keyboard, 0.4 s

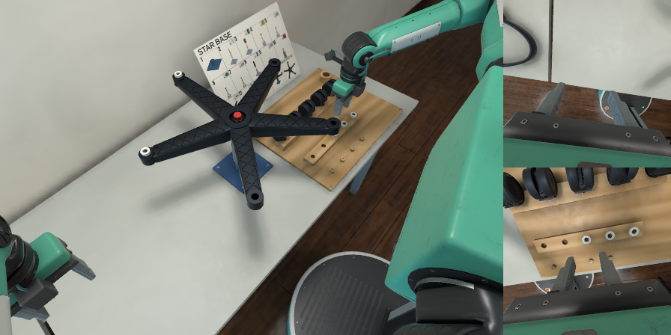R 265 691 713, -1 100 1, 68 0 73, 40. L -320 505 115, 0 100 0, 69 0 73, 72. Base. Camera 843, -3 82 57, 100 3 0

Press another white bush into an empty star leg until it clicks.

R> d1 f75 e3 l1
